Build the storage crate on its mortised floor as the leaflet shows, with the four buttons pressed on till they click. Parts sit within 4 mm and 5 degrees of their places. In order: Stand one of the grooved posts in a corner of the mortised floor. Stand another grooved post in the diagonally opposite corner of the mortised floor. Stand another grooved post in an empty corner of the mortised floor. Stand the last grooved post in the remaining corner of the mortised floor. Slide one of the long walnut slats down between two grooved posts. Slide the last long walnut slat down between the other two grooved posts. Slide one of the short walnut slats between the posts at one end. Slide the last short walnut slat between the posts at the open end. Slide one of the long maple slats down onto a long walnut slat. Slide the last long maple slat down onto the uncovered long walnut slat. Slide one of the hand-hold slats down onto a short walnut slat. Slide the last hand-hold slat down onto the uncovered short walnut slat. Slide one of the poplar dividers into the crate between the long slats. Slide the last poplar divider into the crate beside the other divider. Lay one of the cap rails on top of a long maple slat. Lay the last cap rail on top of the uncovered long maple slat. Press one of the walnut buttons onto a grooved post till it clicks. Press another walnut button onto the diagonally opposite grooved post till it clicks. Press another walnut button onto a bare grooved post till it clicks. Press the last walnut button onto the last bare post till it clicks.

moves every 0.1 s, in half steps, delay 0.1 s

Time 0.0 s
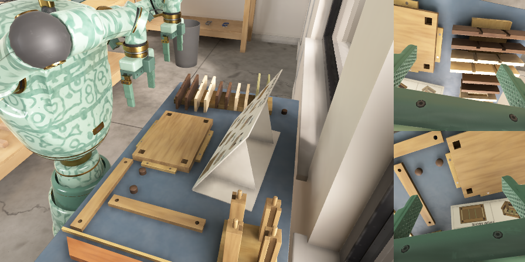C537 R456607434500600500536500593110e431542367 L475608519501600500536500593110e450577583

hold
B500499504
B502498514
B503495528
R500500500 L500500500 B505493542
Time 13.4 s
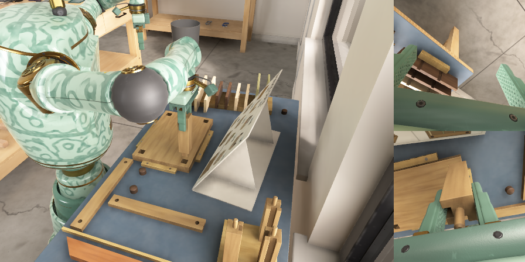C537 R488625421500600499470499405034e475559352 L437608550501600500480500598110e382577591

R498532511
R499516502
hold
hold
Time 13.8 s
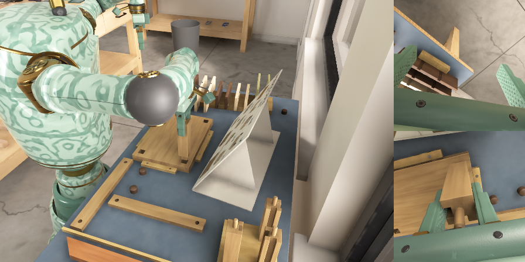C537 R487633425500600500469500405034e478563355 L437608550501600500480500598110e382577591

hold
R498500499
R498504499
R496508499
R497510501
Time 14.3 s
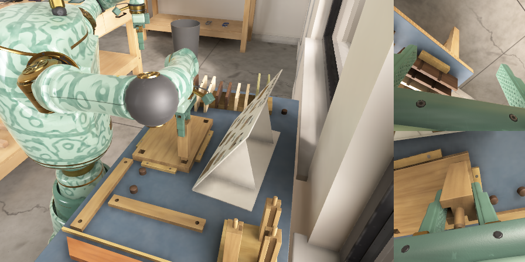C537 R487633425500600500469500405034e478563355 L437608550501600500480500598110e382577591

R498512499
R498512499
R498510499
R500510500
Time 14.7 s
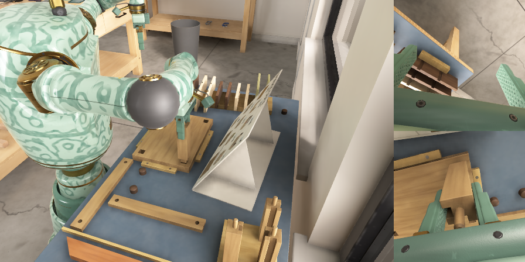C537 R486636425500600500469500405034e478565355 L437608550501600500480500598110e382577591

R500510500
R500510500
R500510500
R498510499
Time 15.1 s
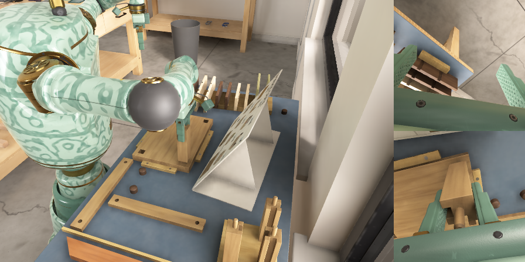C537 R487638425500600500469500405034e479566355 L437608550501600500480500598110e382577591

R498510499
R500510500
R500508500
R500506500
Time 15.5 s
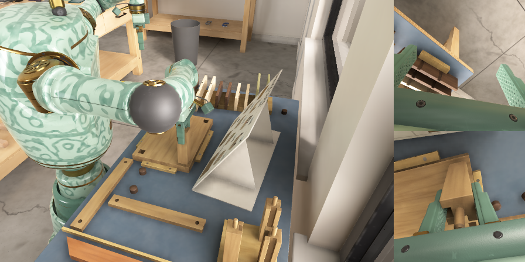C537 R487641425500600500469500405034e479567355 L437608550501600500480500598110e382577591

R498504499
hold
hold
R500500500
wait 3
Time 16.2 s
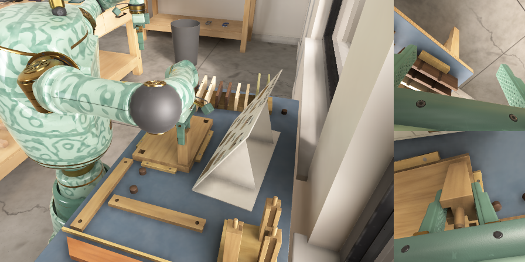C537 R487641425500600500469500405034e479567356 L437608550501600500480500598110e382577591

R500498500
hold
hold
hold
R500500500500500500522
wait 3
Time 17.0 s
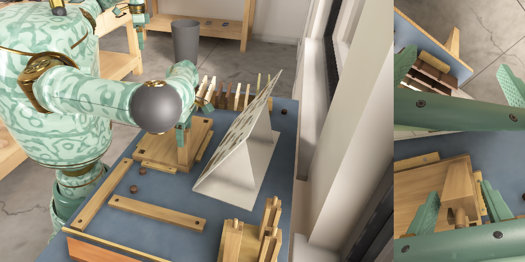C537 R487641425500600500469500405056e479567356 L437608550501600500480500598110e382577591

R498496499
R498484499
R497470501501500498500
R499452502
R499438497
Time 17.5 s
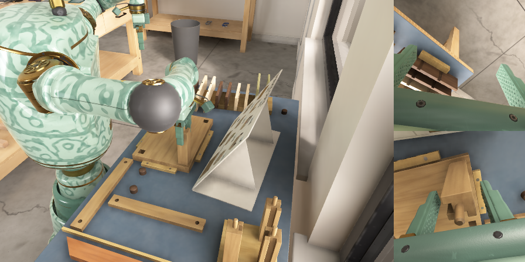C537 R487638425500600500469500405056e479566355 L437608550501600500480500598110e382577591

R504420486
R510410471499498502500
R521414442
R531430420500496500500
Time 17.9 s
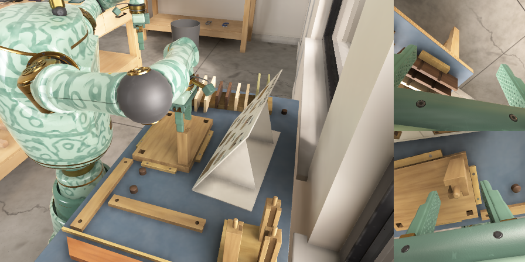C537 R488623422501600500469501405056e475559351 L437608550501600500480500598110e382577591

R539450401
R542466393499496502500
R545478388
R547486389497498501500
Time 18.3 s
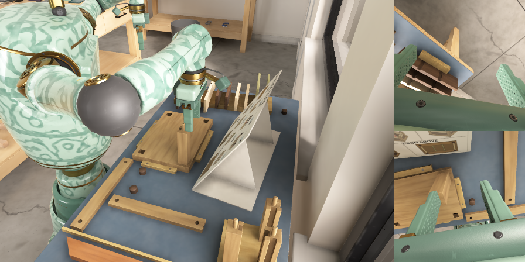C537 R496611401500600501472501404056e460558336 L437608550501600500480500598110e382577591

R549490389497498501500e459506468
R554490392497496501500
R568492401498496499500
R580494411
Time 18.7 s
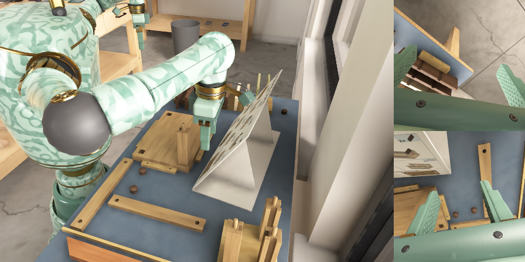C537 R507608379500600501474501403056e454560331 L437608550501600500480500598110e382577591

R591502424496498499500
R598508431496496499500
R598518435
R593524439
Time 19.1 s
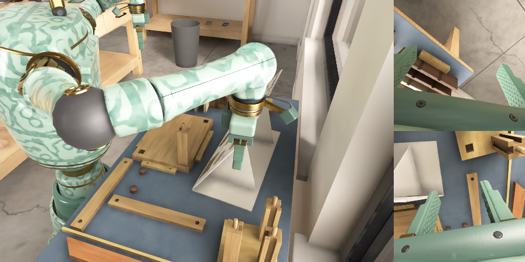C537 R523608366499600501476500403056e459558335 L437608550501600500480500598110e382577591

R577534448499498497500
R559540462
R534536477
R515528488497500498500
